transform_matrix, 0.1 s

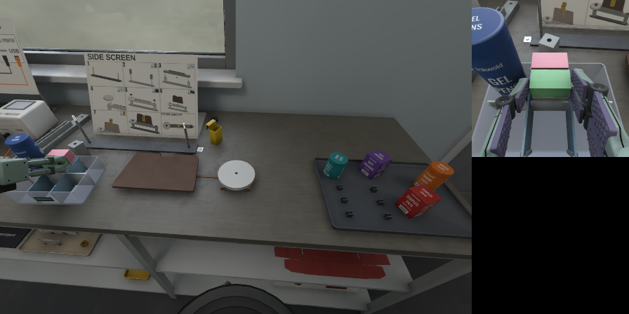R 641 529 94, 79 -1 -61, -1 -100 0, 55. Base. Head 0 44. Camera 238 0 509, 72 0 -69, 0 -100 0
matrix: 0.614 -0.007 0.789 0.641 -0.005 -1.000 -0.005 0.529 0.789 -0.001 -0.614 0.094; gripper: 0.055
base: 0.000 0.000 0.000
head: 0.001 0.766

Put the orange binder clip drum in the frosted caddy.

matrix: 0.614 -0.007 0.789 0.641 -0.005 -1.000 -0.005 0.528 0.789 -0.001 -0.614 0.119
